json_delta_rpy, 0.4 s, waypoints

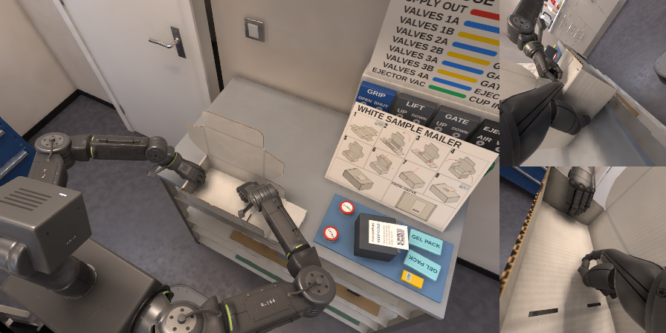R 518 -93 837, 0 0 -100, 53 85 0, 0, tips 27 66 79, 24 92 102, 4 33 53, -8 32 49, -18 31 46. L 492 115 845, 21 0 -98, 0 100 0, 3, tips 13 -35 102, 17 -51 105, 3 -52 105, -11 -52 102, -23 -52 91. Base. Camera 104 -388 1838, 46 30 -84, 49 -87 -5

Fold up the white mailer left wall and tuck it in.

{"right": {"position": {"x": -0.5, "y": 0.0, "z": -17.6}, "rotation": {"roll": 0.0, "pitch": -0.1, "yaw": 0.0}, "thumb": {"thumb_x": -0.1, "thumb_y": 0.1, "thumb_z": 0.0}, "index": {"index_x": -0.5, "index_y": -0.8, "index_z": 0.5}, "middle": {"middle_x": 0.0, "middle_y": -0.1, "middle_z": 0.0}, "ring": {"ring_x": 0.0, "ring_y": 0.1, "ring_z": 0.0}, "little": {"little_x": 0.2, "little_y": 0.0, "little_z": 0.2}}, "left": {"position": {"x": -0.4, "y": -0.1, "z": 0.7}, "rotation": {"roll": -0.3, "pitch": -0.3, "yaw": 0.1}, "grip": 0.00, "thumb": {"thumb_x": 5.5, "thumb_y": -27.7, "thumb_z": -17.7}, "index": {"index_x": -0.5, "index_y": 17.7, "index_z": -7.3}, "middle": {"middle_x": 0.6, "middle_y": 9.1, "middle_z": -4.0}, "ring": {"ring_x": 0.2, "ring_y": 2.4, "ring_z": -0.8}, "little": {"little_x": -0.1, "little_y": 0.1, "little_z": 0.0}}}
